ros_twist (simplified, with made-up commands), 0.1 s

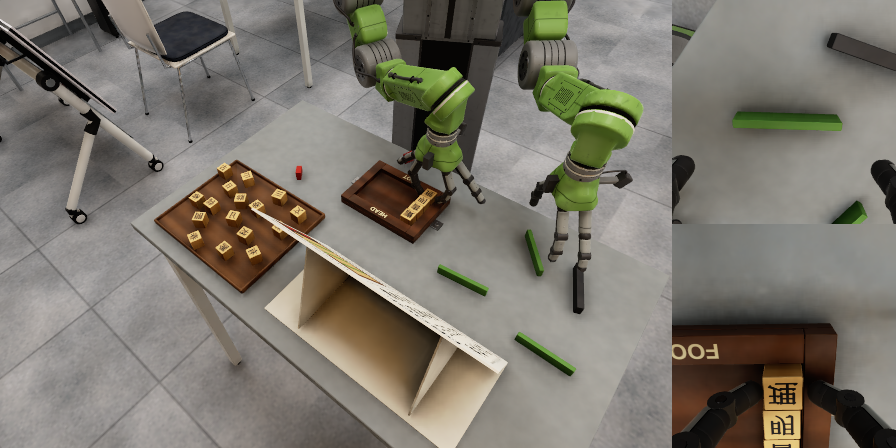R 377 36 42, -2 0 -100, 42 91 0, 126, tips 18 -104 128, 18 104 128, -18 23 147, -18 -23 148. L 478 272 90, 0 0 -100, 97 24 0, 126, tips 18 99 131, 18 -104 128, -18 -67 147, -18 67 147. Base. Camera 1099 54 782, -60 -22 -77, -26 96 -6

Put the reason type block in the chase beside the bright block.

right_twist: {linear: {x: 0.001, y: -0.016, z: 0.094}, angular: {x: 0.01, y: 0.00, z: 0.09}}
right_gripper: {position: 0.126}
right_thumb: {thumb_x: 0.000, thumb_y: 0.000, thumb_z: 0.000}
right_index: {index_x: 0.000, index_y: 0.000, index_z: 0.000}
right_middle: {middle_x: 0.000, middle_y: 0.017, middle_z: -0.001}
right_ring: {ring_x: 0.000, ring_y: -0.004, ring_z: -0.009}
left_twist: {linear: {x: 0.033, y: 0.006, z: -0.092}, angular: {x: 0.00, y: 0.00, z: 0.00}}
left_gripper: {position: 0.126}
left_thumb: {thumb_x: 0.000, thumb_y: 0.000, thumb_z: 0.000}
left_index: {index_x: 0.000, index_y: 0.000, index_z: 0.000}
left_middle: {middle_x: 0.000, middle_y: 0.000, middle_z: 0.000}
left_ring: {ring_x: 0.000, ring_y: 0.000, ring_z: 0.000}
cmd_vel: {linear: {x: 0.000, y: 0.000}, angular: {z: 0.00}}
